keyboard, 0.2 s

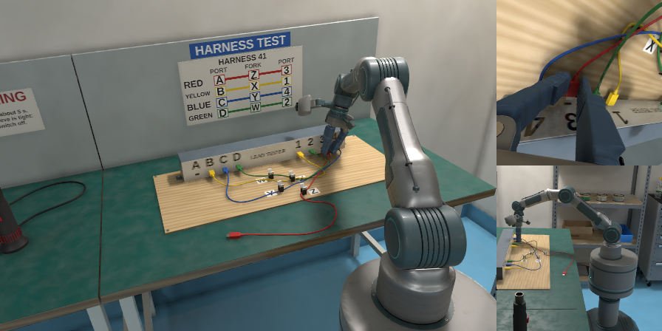R 247 645 1286, -30 95 -10, -91 -31 -29, 16. Base. Camera 679, -3 47 88, 100 7 0

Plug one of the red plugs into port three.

> a1 r1 w4 i1 x4
